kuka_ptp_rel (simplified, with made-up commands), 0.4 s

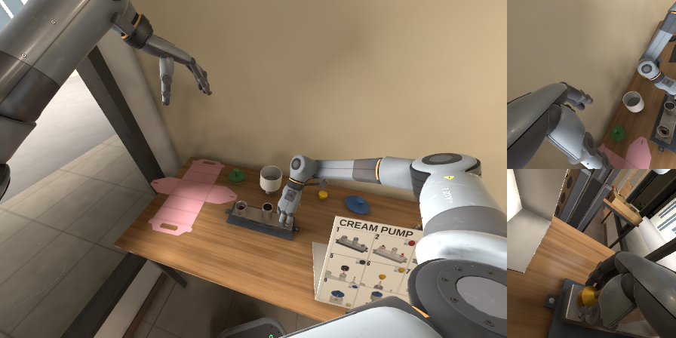R joints 60 67 -91 80 -53 73 54, 447 -238 894, 0 -1 -100, -70 72 -1, 32, tips 16 23 123, 26 70 124, 6 72 124, -14 43 56. L joints 87 46 -41 81 95 -86 -6, 633 47 1334, 0 -1 -100, -48 88 0, 96, tips 17 13 122, 29 -106 123, 6 -107 125, -18 -107 121. Torso joints 744. Base. Camera 131 -19 1503, 71 -17 -69, -23 -97 0

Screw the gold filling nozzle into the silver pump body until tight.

R: PTP_REL {A1 -5.22, A2 7.64, A3 1.81, A4 8.13, A5 5.63, A6 -16.17, A7 15.86}
R: GRIP(17.2)
L: PTP_REL {A1 -0.02, A2 -0.11, A3 -0.07, A4 -0.16, A5 -0.06, A6 0.06, A7 -0.10}
